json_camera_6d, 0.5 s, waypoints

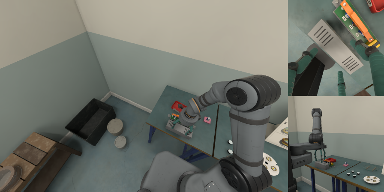R 266 229 751, 0 62 78, 48 -68 55, 99. Camera 814, 0 -63 -78
{"arm": {"position": [0.266, 0.229, 0.751], "rotation": [-0.877, -0.377, 0.298, 0.481, -0.685, 0.548], "gripper": 0.099}}

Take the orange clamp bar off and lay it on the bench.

{"arm": {"position": [0.288, 0.160, 0.787], "rotation": [-0.877, -0.371, 0.305, 0.480, -0.683, 0.551], "gripper": 0.038}}
